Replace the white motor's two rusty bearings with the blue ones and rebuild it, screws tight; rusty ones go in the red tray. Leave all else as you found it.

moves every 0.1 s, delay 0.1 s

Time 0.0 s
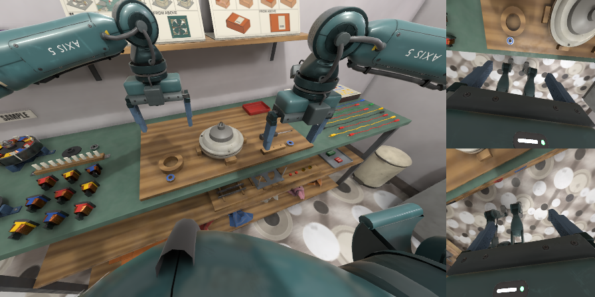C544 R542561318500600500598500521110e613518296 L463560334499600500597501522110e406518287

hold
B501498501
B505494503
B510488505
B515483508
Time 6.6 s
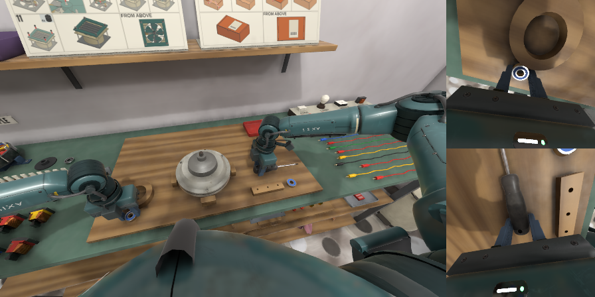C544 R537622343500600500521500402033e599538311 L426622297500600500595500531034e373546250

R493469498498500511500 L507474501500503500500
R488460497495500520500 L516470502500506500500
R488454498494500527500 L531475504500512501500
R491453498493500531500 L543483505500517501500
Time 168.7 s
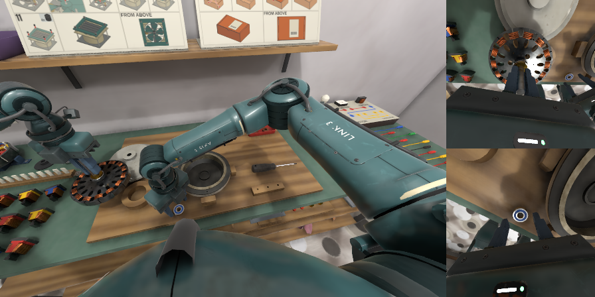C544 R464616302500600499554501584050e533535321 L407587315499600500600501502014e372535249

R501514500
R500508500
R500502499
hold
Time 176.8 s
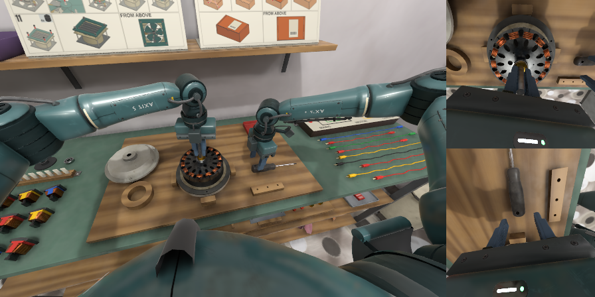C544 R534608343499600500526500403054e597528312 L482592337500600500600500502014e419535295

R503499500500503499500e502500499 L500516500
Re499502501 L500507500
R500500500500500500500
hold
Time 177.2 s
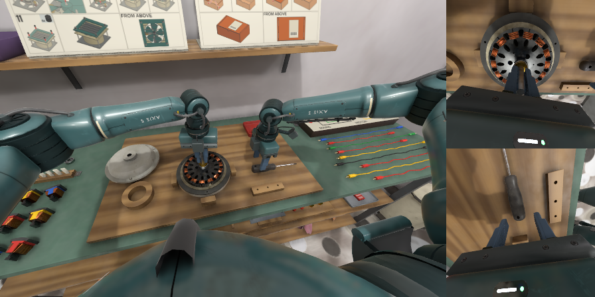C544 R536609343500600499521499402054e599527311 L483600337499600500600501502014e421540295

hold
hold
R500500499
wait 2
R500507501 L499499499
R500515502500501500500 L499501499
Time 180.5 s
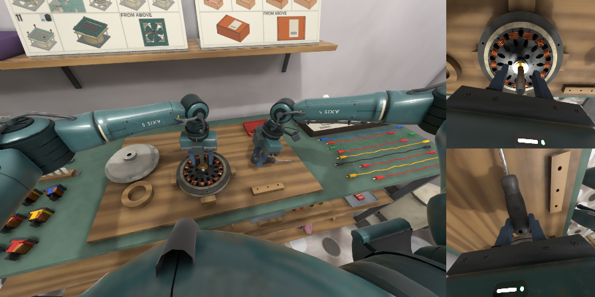C544 R532605343473596494519499402033e607531305 L482603337500600500600500502050e420542295

R502457499493500532500 L500483500
R507461500493499532500 L499470501
R511465501493499532500 L495463501500500500516
R515470502493500531500 L482470502500499500500
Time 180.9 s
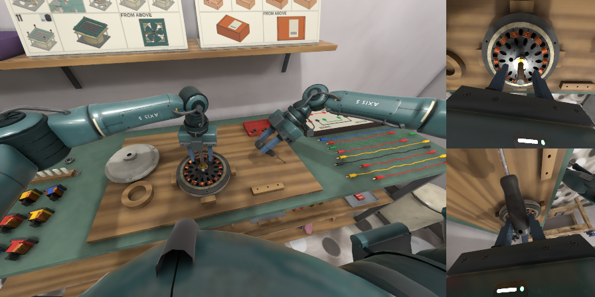C544 R533586343432572485520499402033e618535293 L482596337500600500600500502050e420538295

R518473503494500531500 L469482505
R520479504494499532500 L458495508499498500500
R522485504494499531500 L452503509499498500500
R518496503495500524500e497509504 L449509509500498500500
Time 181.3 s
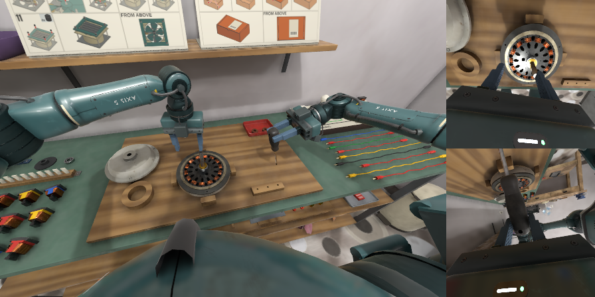C544 R541575344407531480521499402033e622541288 L470587339500600500600500503066e412534292

R512506502497500516500 L448512509500498500500
R505511501499500508500 L449513509500498500500
R501512500 L450513510500498501500
R499507500 L450513509500498501500
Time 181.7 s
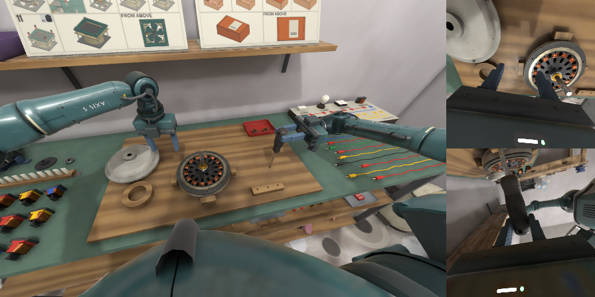C544 R547576345402505480520500402033e621545289 L448592343500600500600500506066e400536285

L449513509501498500500
R500502500 L448513509501498500500
L450513509500498500500
L454513509500498500500
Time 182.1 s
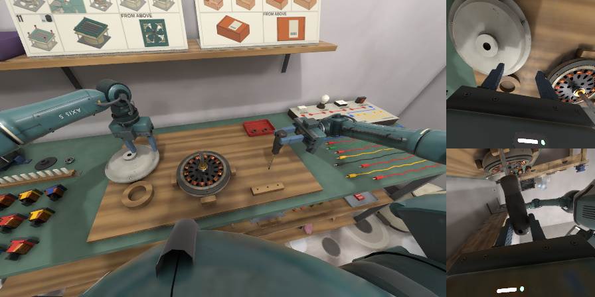C544 R546578345402505479521500402033e620546290 L426597347500600500600500509066e393539280

L459512508500498501500
L473513506
L487513503500499500500
L496508501
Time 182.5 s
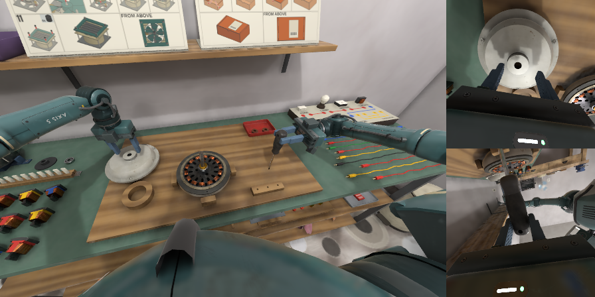C544 R546578345402505479521500402033e620546290 L409603350499600499599501512066e391542278

hold
hold
hold
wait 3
R502503500501500494506 L500504501
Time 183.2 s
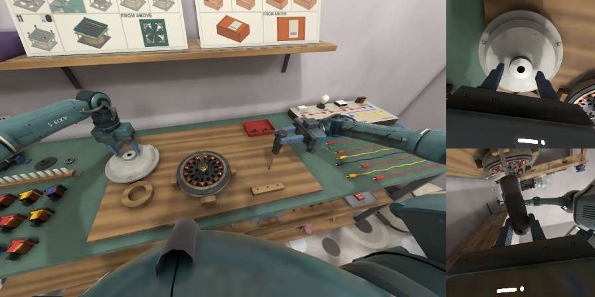C544 R546578345402505479521500402033e620546290 L408605350500600500599500512066e391543278

R504504501502500489500 L501508501
R505505502503500485500 L501511500
R505505502504500483500 L500510501500500500496
R506505501504500482500 L500506501
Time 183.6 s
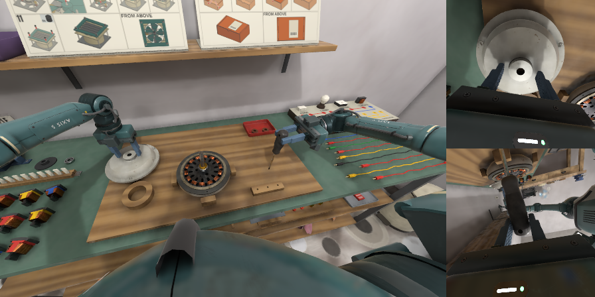C544 R547578346404518479521500402034e621543289 L408608350500600499599500512066e391544278

R507505501504500482500 L501502501500500500496
R507505502504500482500 L501500500500500500496
R507505502504501483500
R507505502504501483500 L500500500500500500496
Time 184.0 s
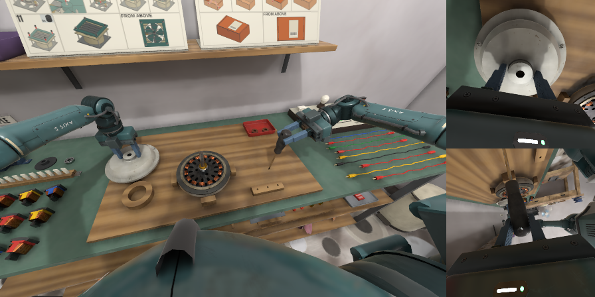C544 R550579346412543480521500402033e623540287 L408610350500600500599500512058e392545278

R507505501504500482506
R506505501503500482500 L500500500500500500496
R506505501502500482500
R507505501502500482500 L500500500500500500496
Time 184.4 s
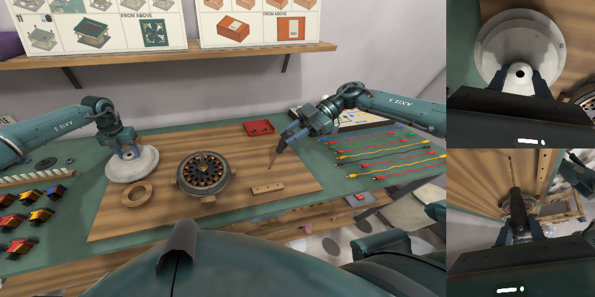C544 R553581347425565485521501402033e623537286 L408610350500600500599500512050e391545278

R506504501503500482500
R504503500503500483500e496491505 L500500501500500500496
R502503500503500483500
R502502500503500482500
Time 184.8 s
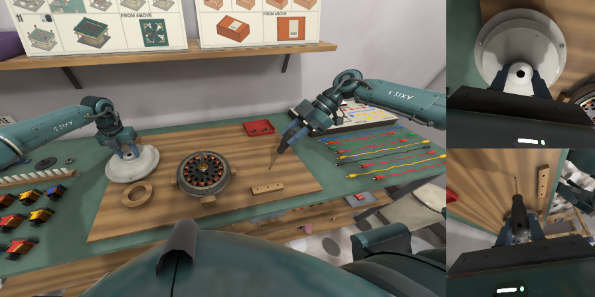C544 R555582347444582489521501402033e622534287 L408609350500600499599500512047e391545278

R501502500503499482500
R501502500503499483500
R501502501503500483500 L500500500
R502502501503501485500
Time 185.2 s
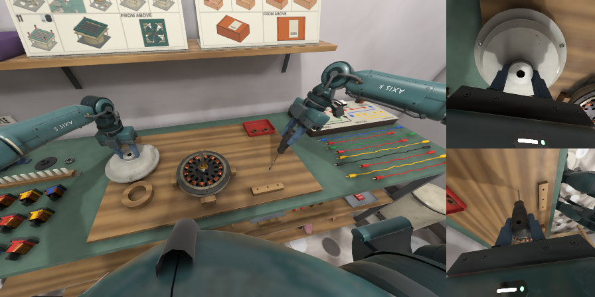C544 R556583347467594493521500402032e620531291 L408609350500600499599500512047e392545278

R501502500502500488500
R501501500501500493500
R500501500
hold
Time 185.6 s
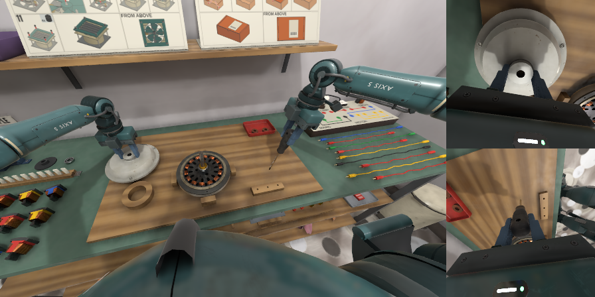C544 R556583347484599496521500402032e617529294 L408609350500600500599500512047e392545278

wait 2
R500501500500500500490 L500491500500500500490
L501482500
L503469500
R499500500 L507462499
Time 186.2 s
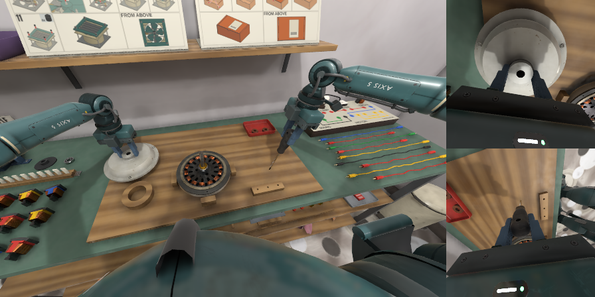C544 R556583347484599496521500402032e617529294 L408606350500600499599500512047e391543278

R495496499500500498500 L519463497500501500500
R489489498501500496500e496497505 L533468494e503483503
R480479496502500493500e485483514 L543473492500502500500e507485505
R475474495502500491500e479478519 L548475490500502500500e510487507
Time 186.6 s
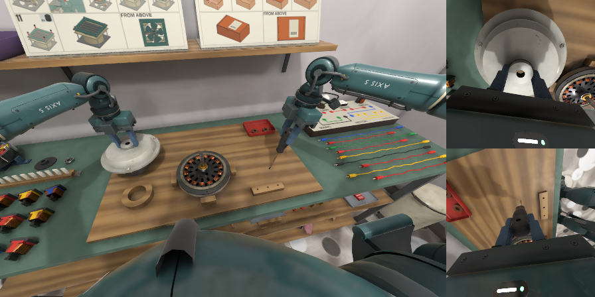C544 R554581347487599497521500402032e616528296 L416592349500600500599500512047e391536278

R477476496502499492500 L550477490500502500500
R485485497501500495500 L550478491500502500500
R493493499501500497500 L551479491500502500500
L551482490500502500500
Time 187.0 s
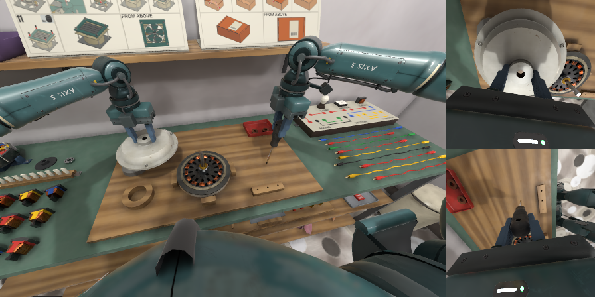C544 R545573345499600499521500402032e608522303 L437582345499600500600501509047e397532283

L552486490500502499500
L553489490500503499500
L554492491500503500500
L552495491500502500500
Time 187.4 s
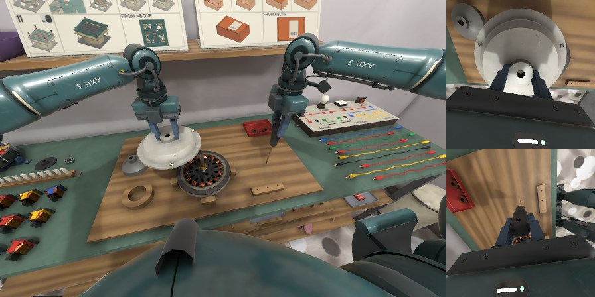C544 R544572345500600500521500402032e607521303 L460576341500600500600500506047e406529289

L546499492500502499500
L538504493500502499500
L523514495
L510521498
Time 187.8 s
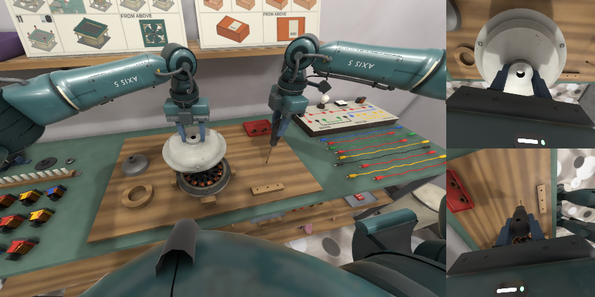C544 R544572345500600500521500402032e607521303 L480576338500600500600500502047e419528295

L502522500
L500519500
L500518499
L499519500
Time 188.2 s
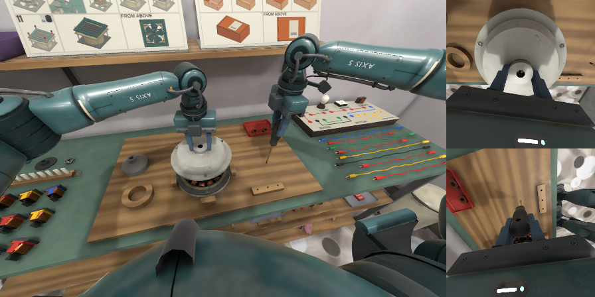C544 R544572345500600500521500402032e607521303 L483586337500600500600500502047e420533295

L499523500
L499526500
L500522499
L500514500
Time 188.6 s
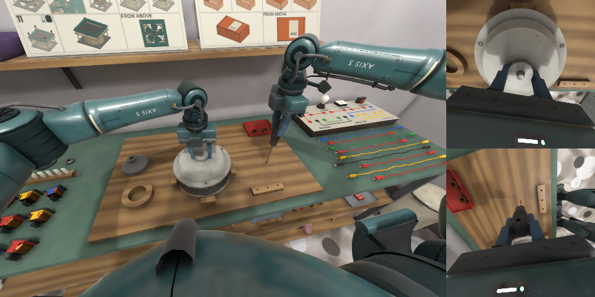C544 R544572345500600500521500402032e607521303 L482596337500600500600500502047e420538295

R500499499 L500510500
L500507500
L500503500
hold
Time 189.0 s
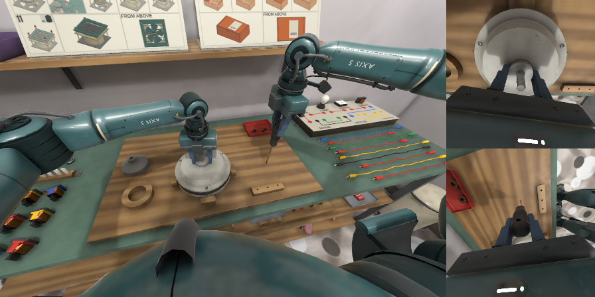C544 R544572345500600500521500402032e607521303 L482602337500600500600500502047e420541295

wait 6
L500499499
L500500499
L500500500
L500500500
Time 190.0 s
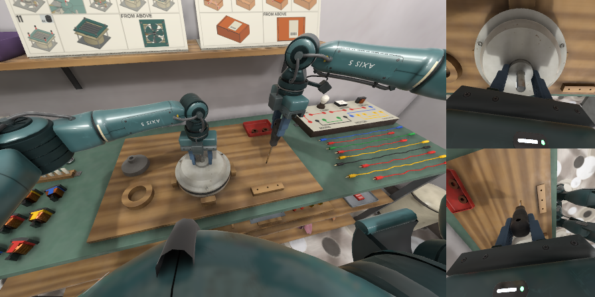C544 R544572345500600500521500402032e607521303 L482603337500600500600500502047e420542295

L500500500
L500501500
hold
hold
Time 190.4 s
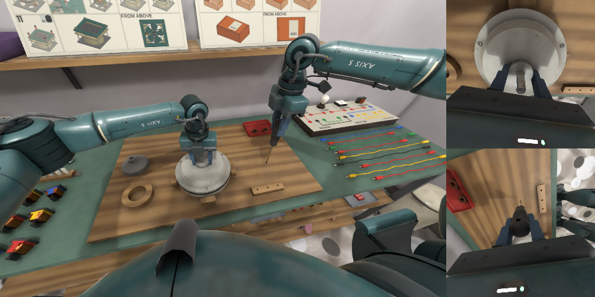C544 R544572345500600500521500402032e607521303 L482603337500600500600500502047e420542295

L501499500
hold
hold
hold
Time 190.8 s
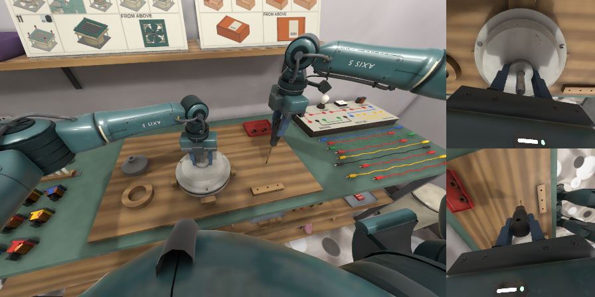C544 R544572345500600500521500402032e607521303 L482604337500600500600500502047e420542295

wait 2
L500497499501500502500
L500496499501500503500
hold
L500498500
hold
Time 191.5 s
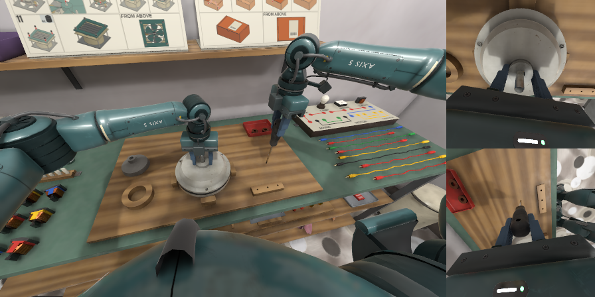C544 R544572345500600500521500402032e607521303 L482603337497600501600503502047e421541296

hold
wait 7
L499499500500500499500
L499500500
hold
